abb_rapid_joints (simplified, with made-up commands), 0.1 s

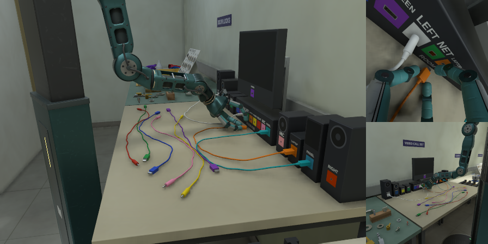R joints 20 -1 80 24 -40 61, 499 -184 874, 52 -62 -59, -48 -78 40, 32, tips 0 -24 152, 21 12 152, -21 12 153. Torso joints 824. Base. Camera -306 -849 1210, 58 75 -30, 79 -62 -3
MoveAbsJ [19.9,-0.6,80.4,24.4,-40.0,60.7], v10, fine, tool0;
g_MoveTo 31.6;
Set_thumb [0.0,-23.9,152.2];
Set_index [21.1,12.2,152.1];
Set_middle [-20.7,12.0,152.8];
Set_torso [824.2];
Set_base [0.0,0.0,0.0];

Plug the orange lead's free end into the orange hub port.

MoveAbsJ [20.0,-0.1,78.9,24.9,-39.2,59.8], v60, fine, tool0;
g_MoveTo 31.7;
Set_thumb [0.0,-24.0,152.3];
Set_index [21.3,12.1,152.1];
Set_middle [-20.7,11.8,152.8];
